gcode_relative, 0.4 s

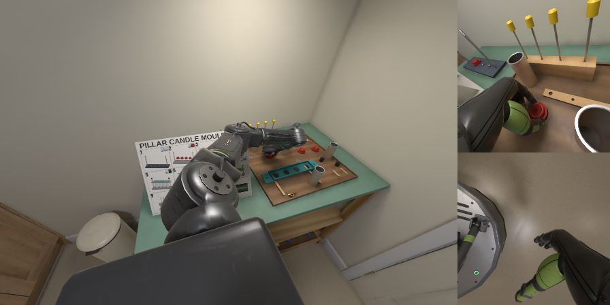R 123 -332 437, -71 23 -67, 61 -28 -74, 96, tips 15 -12 123, 21 106 124, 4 106 125, -13 107 122, -28 104 102. L 449 616 851, 18 18 -97, 73 -69 0, 18, tips 15 -23 125, 15 -68 126, 6 -43 74, -10 -40 66, -21 -39 59. Base. Head 73 42. Camera 46 81 1425, 22 71 -67, 96 -29 0

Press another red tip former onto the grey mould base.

T2 G91 G1 X0.6 Y-0.1 Z4.3 A0.0 B0.0 C0.0 S0.0
T2 M100 (thumb) 2.5 -23.4 -7.0
T2 M100 (index) 3.0 19.3 -7.9
T2 M100 (middle) 0.1 0.0 -4.4
T2 M100 (ring) 0.1 0.1 -4.1
T2 M100 (little) 0.7 -0.1 -3.7
